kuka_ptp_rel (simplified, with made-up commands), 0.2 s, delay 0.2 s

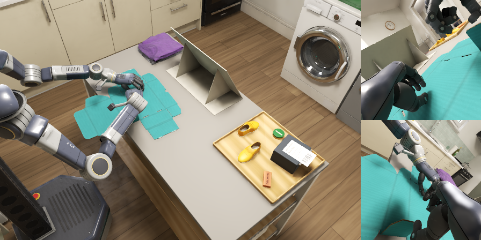R joints 43 49 -74 78 83 -57 -52, 531 -73 78, 9 22 -97, 35 91 24, 30, tips 16 16 107, 16 78 108, 6 44 74, -10 40 66, -21 39 59. L joints 30 34 -60 59 103 -26 -80, 626 38 22, 41 -41 -81, -57 58 -58, 12, tips 16 -35 123, 21 -62 125, 4 -61 125, -12 -62 122, -28 -64 109. Torso joints 601. Base. Camera 142 -994 1111, 38 53 -76, 81 -59 0

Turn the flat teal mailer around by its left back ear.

R: PTP_REL {A1 -1.91, A2 4.40, A3 0.72, A4 -1.54, A5 3.58, A6 -8.89, A7 -5.67}
R: GRIP(29.9)
L: GRIP(44.1)
